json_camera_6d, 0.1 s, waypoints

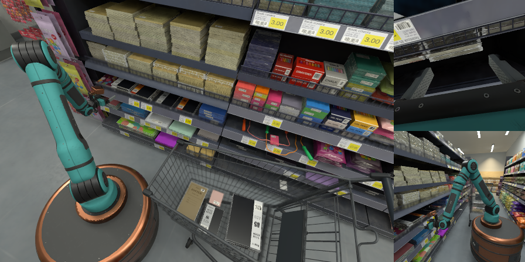R -699 -283 1410, 36 -58 73, -93 -31 21, 110. Base. Camera 1497, 4 -64 -76
{"arm": {"position": [-0.699, -0.283, 1.410], "rotation": [-0.104, 0.755, 0.647, -0.928, -0.307, 0.209], "gripper": 0.110}, "base": [0.000, 0.000, 0.000]}

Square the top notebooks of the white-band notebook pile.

{"arm": {"position": [-0.648, -0.318, 1.415], "rotation": [-0.021, 0.750, 0.661, -0.928, -0.260, 0.266], "gripper": 0.110}, "base": [0.000, 0.000, 0.000]}
